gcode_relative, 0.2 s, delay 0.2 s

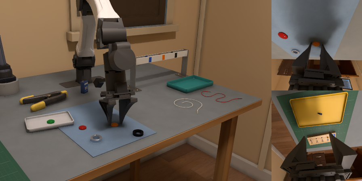R 399 -294 118, -1 2 -100, -7 100 2, 75. L 468 166 15, 30 -9 -95, 31 95 0, 31. Camera 1096 -291 391, -72 61 -34, 64 77 3

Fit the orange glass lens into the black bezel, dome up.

T2 G91 G1 X-0.3 Y-0.7 Z-0.1 A-0.2 B-0.1 C-0.1 S28.3
